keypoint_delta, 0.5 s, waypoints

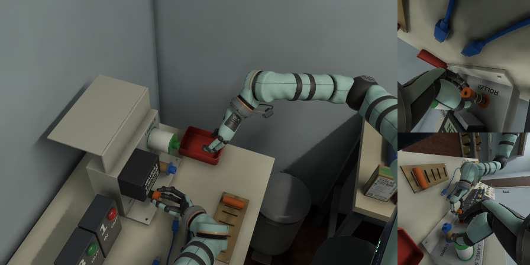R 60 801 650, -54 82 20, -34 0 -94, 37, tips 13 15 104, 18 64 105, 4 64 105. L -79 898 535, -94 0 34, -30 -46 -83, 22, tips 17 -21 104, 19 -56 105, 3 -55 105. Base. Camera 968, 3 76 65, 100 -3 0

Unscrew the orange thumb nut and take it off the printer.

R500500500501500504498500495t500500500i500500500m500501500 L499500499497495491505507511t497505500i499495500m501493500 B500500500
